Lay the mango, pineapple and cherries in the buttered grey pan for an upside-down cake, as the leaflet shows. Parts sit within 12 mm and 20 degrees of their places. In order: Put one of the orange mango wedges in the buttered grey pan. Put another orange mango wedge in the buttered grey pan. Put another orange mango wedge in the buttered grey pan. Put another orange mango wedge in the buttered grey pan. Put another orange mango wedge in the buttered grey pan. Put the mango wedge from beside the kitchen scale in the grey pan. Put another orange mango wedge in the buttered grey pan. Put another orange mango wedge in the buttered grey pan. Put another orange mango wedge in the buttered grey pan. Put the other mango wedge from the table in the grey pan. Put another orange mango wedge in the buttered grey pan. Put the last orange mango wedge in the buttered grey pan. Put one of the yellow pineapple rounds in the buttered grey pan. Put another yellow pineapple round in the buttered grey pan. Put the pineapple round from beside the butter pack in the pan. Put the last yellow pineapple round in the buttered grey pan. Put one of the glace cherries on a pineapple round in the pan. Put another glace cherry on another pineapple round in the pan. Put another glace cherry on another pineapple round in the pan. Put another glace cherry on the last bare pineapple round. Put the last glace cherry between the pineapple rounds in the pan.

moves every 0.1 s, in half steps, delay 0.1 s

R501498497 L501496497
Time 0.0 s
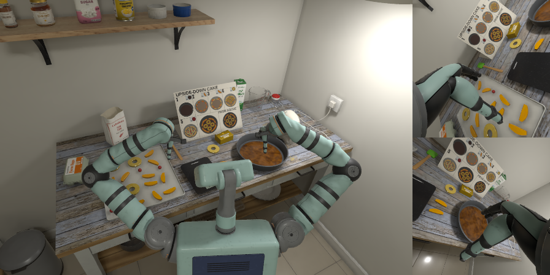C539 R569674455500600500494500600080t513490603i518589604m503590605e633658402 L469679447500600500506500400081t513510603i518411604m503410605e409669399

R500488496 L500488496e500490496
R500470491503500501500e498484505 L500472491502500499500e502466481
R501452488e498470505 L501452488e502446472
R502446490e496458502 L502444490503500501500e505438475
R500448496e493454499 L500446496e506440481
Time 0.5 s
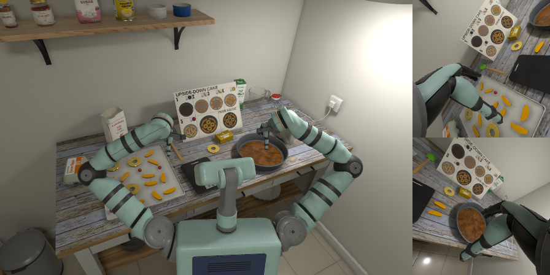C539 R569664453500600501494499600080t513490603i518589604m503590605e633652402 L469669446500600501506501400081t513510603i518411604m503410605e409658393

R499456503e494458501 L501456502e506448486
R500468509e496464502 L499468507497500499500e504454489
R500484509497500499500e499472503 L499484507e500464491
R500498504e500490504 L500498504
hold
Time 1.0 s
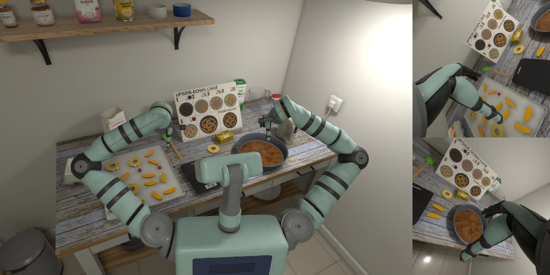C539 R569658455500600499494501600080t513490603i518589604m503590605e632643401 L469663447500600500506500400081t513510603i518411604m503410605e410647389

hold
hold
hold
hold
Li499500500m500510501
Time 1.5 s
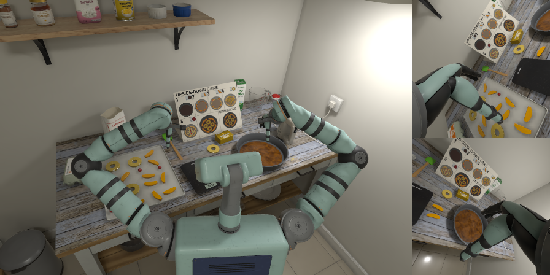C539 R569658455500600500494500600080t513490603i518589604m503590605e632643401 L469663447500600500506500400081t513510603i518411604m503410605e410648389

Li497500500m500537490
Li496500500m501550470
Li496500500m502539461
Lm502519469
Lm501505485
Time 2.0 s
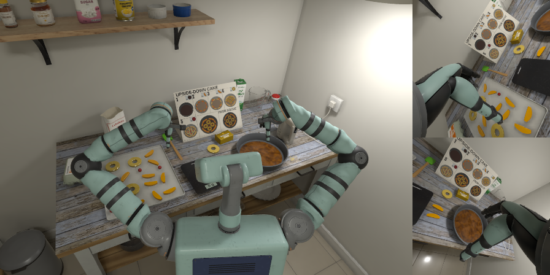C539 R569658455500600500494500600080t513490603i518589604m503590605e632643401 L469663447500600500506500400061t513510603i513412604m505462570e410648390

Lm500502494
Lm500500496
L490496498t500495501i500505501m500500497
L470496499500502500500t500490501i500511501
L447496502500506500500i500511501
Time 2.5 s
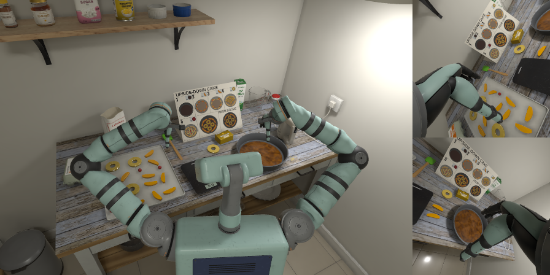C539 R569658455500600500494500600080t513490603i518589604m503590605e632643401 L466663447500600500505500400053t513506604i513418606m505463563e408649388

L423498507500508500500
L408498517500512500500t500495500i500501499
L402496531500518500500
L411498549501526502500t500492500i500505500m500500498
L429502569501532502500t500498500i500501500m500500499
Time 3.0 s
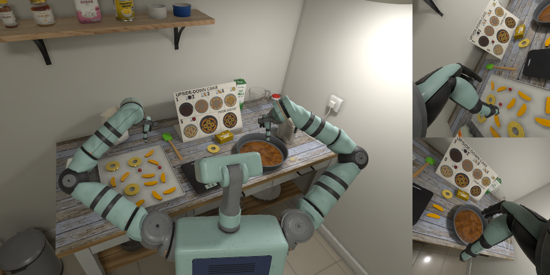C539 R569658455500600500494500600080t513490603i518589604m503590605e632643401 L442663455501600500489500401040t513497604i513425605m505463562e401657381

L454510581503536501500m500500501
L479528587503536501500m500500501
L498546586501534502500
L513564579501532502500
L520578566503528501500
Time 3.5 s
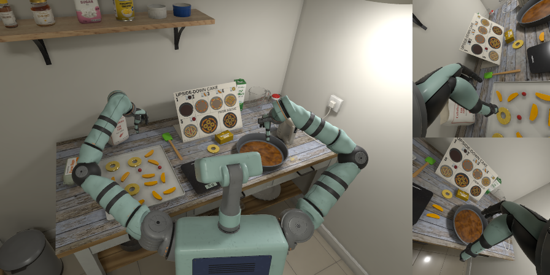C539 R569658455500600500494500600080t513490603i518589604m503590605e632643401 L436673479500600499457499410039t513496604i513425605m505463562e406663397

L521588555503522501500e513540540
L519596542503518501500t500505500i500495500e510544533
L518600531503514501500t500506500i500494500e504546521
L513602522502510499500
L512598514i500497500
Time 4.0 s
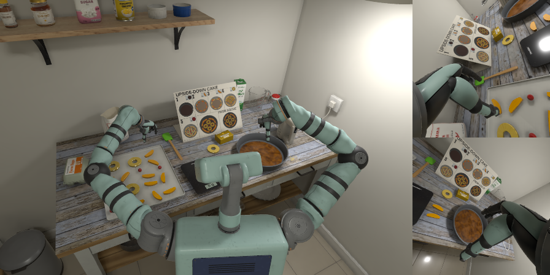C539 R569658455500600500494500600080t513490603i518589604m503590605e632643401 L440698490500600500444500417046t513501604i513421605m505463562e408673403

L508588507500502500500
L505572502500502500500
L504548498
L501520497
hold
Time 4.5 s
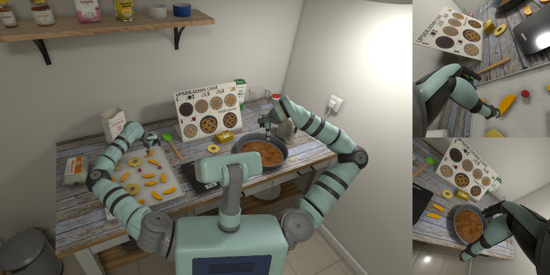C539 R569658455500600500494500600080t513490603i518589604m503590605e632643401 L441718492500600500442500418049t513503604i513419605m505463562e407683404

hold
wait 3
L503494496
L502492495
hold
L501496497
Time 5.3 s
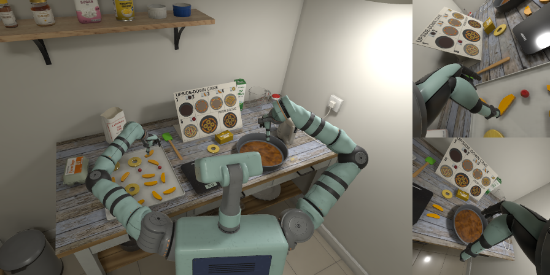C539 R569658455500600500494500600080t513490603i518589604m503590605e632643401 L441718491500600500442500418049t513503604i513419605m505463562e407683404

hold
B503500501
B512502504
B526505507
B536508510
B537508511
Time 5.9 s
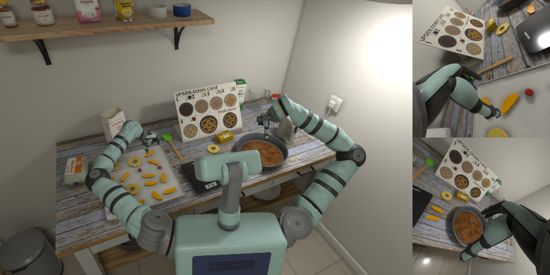C539 R566657462500600500493500600080t513490603i518589604m503590605e628643414 L437717497500600501443501417049t513503604i513419605m505463562e403683412

B531506509
B518503505
hold
hold
hold
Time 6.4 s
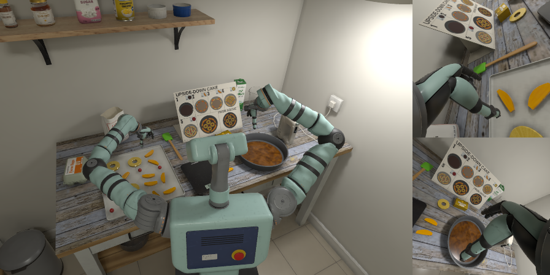C539 R559658475500600500491500600080t513490603i518589604m503590605e625643423 L430717507500600500445500416049t513503604i513419605m505463562e399682417

hold
hold
hold
hold
hold
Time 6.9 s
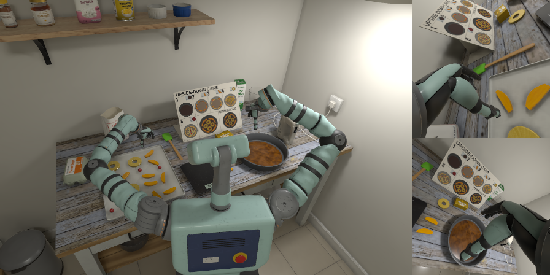C539 R559658476500600499491501600080t513490603i518589604m503590605e625643424 L430718507501600500445500416049t513503604i513419605m505463562e399683417

hold
L502500499
L499518503
L497536504
L496550502
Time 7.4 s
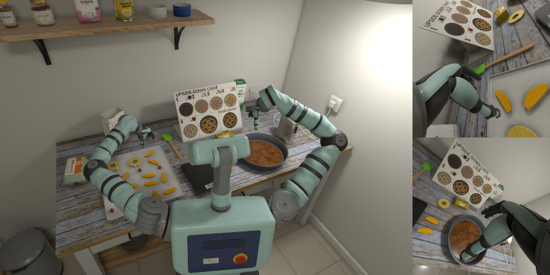C539 R560658475500600499491501600080t513490603i518589604m503590605e625643424 L430721507500600500445500416049t513503604i513419605m505463562e399685418

L496560500501500502500
L500558500
L502550499
L501538497
L501526497
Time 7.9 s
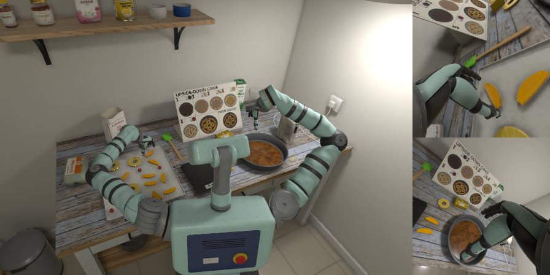C539 R560658475500600500491500600080t513490603i518589604m503590605e625643424 L430735508500600500445500416049t513503604i513419605m505463562e399691418

L501512497
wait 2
Lt500497500i500502500
Lt500494500i500505500
hold
Lt500495500i500504500
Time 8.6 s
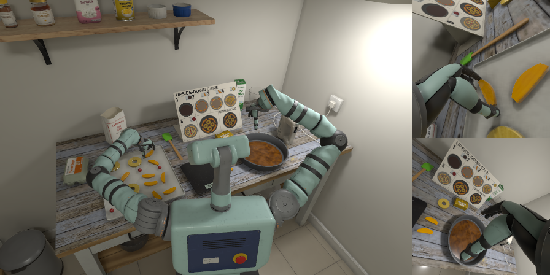C539 R560658475500600500491500600080t513490603i518589604m503590605e625643424 L430739508500600500445500416044t513499604i513422606m505463562e399693418

Lt500498500i500501500
Lt500496500i500504500
Lt500492501i500508501m500500497
hold
Lt500491500i500509500
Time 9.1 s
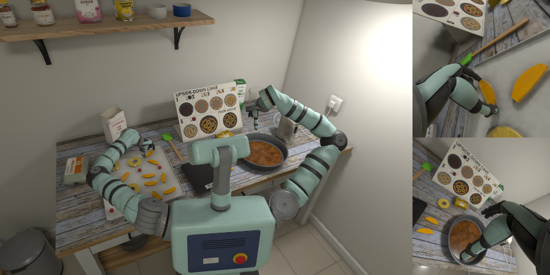C539 R560658475500600500491500600080t513490603i518589604m503590605e625643424 L430739508500600500445500416040t513496605i513424606m505463561e399693418

L502490499m500500497
L502480499
L501468497m500500497
L501456497m500500497
L502438495
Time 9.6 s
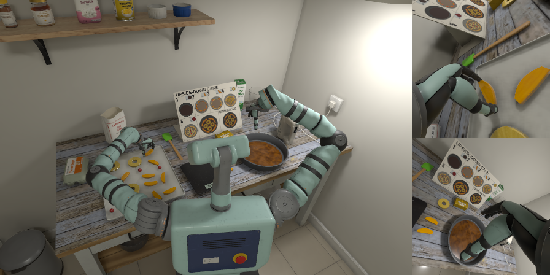C539 R560658475500600500491500600080t513490603i518589604m503590605e625643424 L429735508500600500445500416039t513495604i513425605m505463557e399690418

L504426489
L508424471m500500498
L512434453
L512468447e480474465
L511502450m500499499
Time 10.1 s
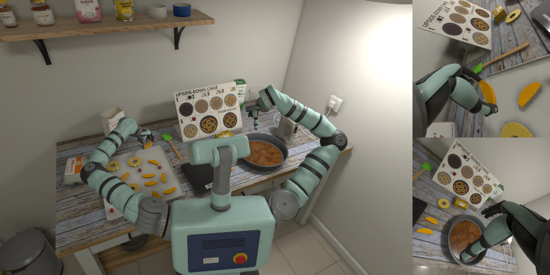C539 R560658475500600500491501600080t513490603i518589604m503590605e625643424 L431718502500600500445500416039t513495604i513425605m505463554e397683413

L506508468
L503502487
hold
L502498499
hold
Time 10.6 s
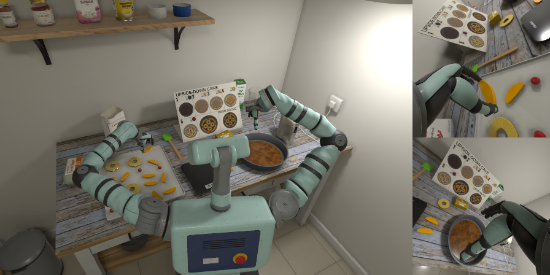C539 R560658475500600499491501600080t513490603i518589604m503590605e625643424 L432719495500600500445500416039t513495604i513425605m505462553e394681408

B501495499
B502486496
B503476493
B504466491
B505458489
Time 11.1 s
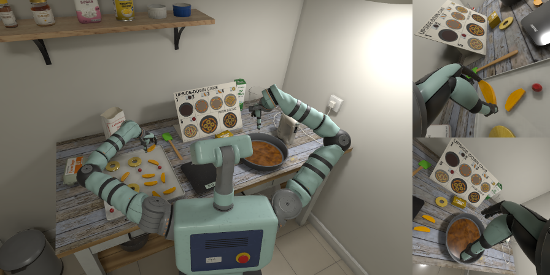C539 R568658476501600500492500600080t513490603i518589604m503590605e637644424 L441719498500600500444500417039t513495604i512425605m505462553e405681413

B505450487
B506444485
B507439483
B507437482
B507435482
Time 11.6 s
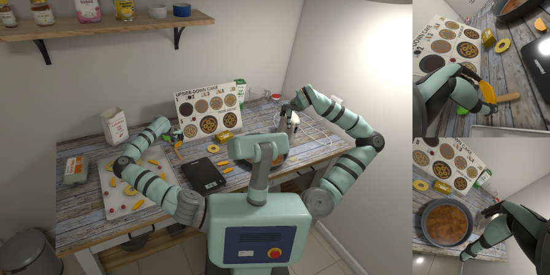C539 R605658478500600500498500600080t513490603i518589604m503590605e671643423 L480719508500600500439500420039t513495604i512425605m505462553e439681425

B507434482
B507435483
B506438484
B506443484
B506448486
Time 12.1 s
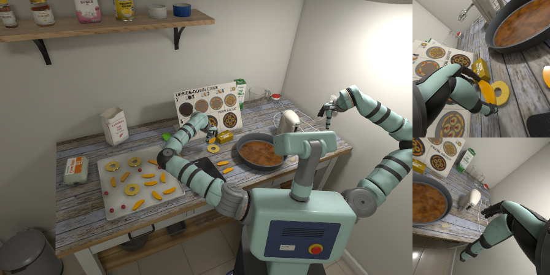C539 R649658479500600500504500600080t513490603i518589604m503590605e710643419 L526719517500600500434500425039t513495604i512425605m505462553e479681437

B505455488
B504464490
B503473493
B502483496
hold
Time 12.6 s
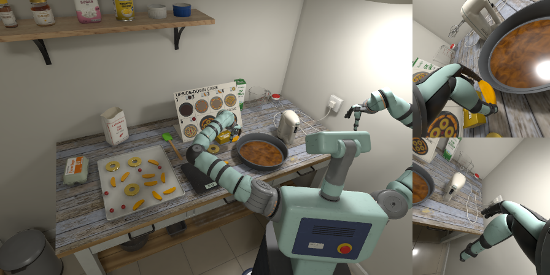C539 R675658478500600500508500600080t513490603i518589604m503590605e730643416 L553719521499600500431500427039t513495604i513425605m505462553e499681441

hold
hold
hold
hold
hold
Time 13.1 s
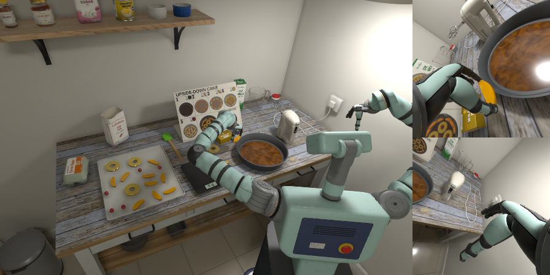C539 R674658478500600500508500600080t513490603i518589604m503590605e730643416 L552719521500600500431500427039t513495604i512425605m505462553e500681442

hold
hold
hold
hold
L522490495500498500500
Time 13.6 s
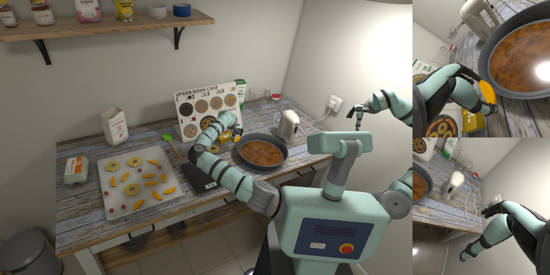C539 R674658478500600500508500600080t513490603i518589604m503590605e730643416 L553719521500600500431500427039t513495604i513425605m505462553e499681442

L547484492500494500500
L571486489500488500500
L589490489500482500500
L601492487500476500500
L605494486500472500500
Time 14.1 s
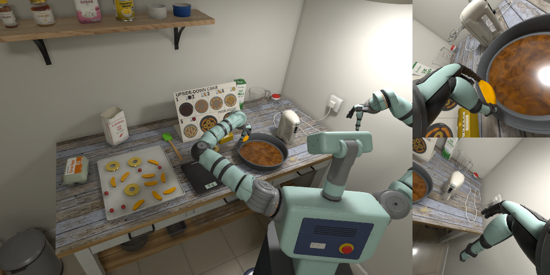C539 R674658478500600500508500600080t513490603i518589604m503590605e730643416 L567717519500600500438500421039t513495604i512425605m505462553e504680447

L603496486502468499500
L597496487502464499500
L589498486502462499500
L581504488500462500500
L575512489500462500500
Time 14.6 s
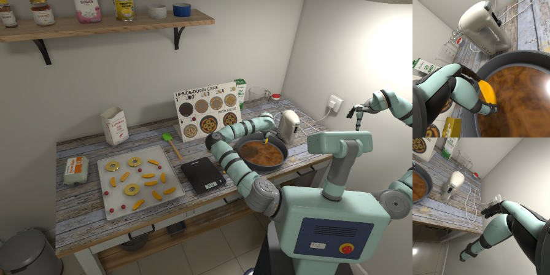C539 R675658478500600500508500600080t513490603i518589604m503590605e730643416 L597717516500600500469500405039t513495604i512425605m505462553e524676462

L569520490502464499500
L564536490502464499500
L556554492500466500500
L537566493500478500500
L515568495502490499500
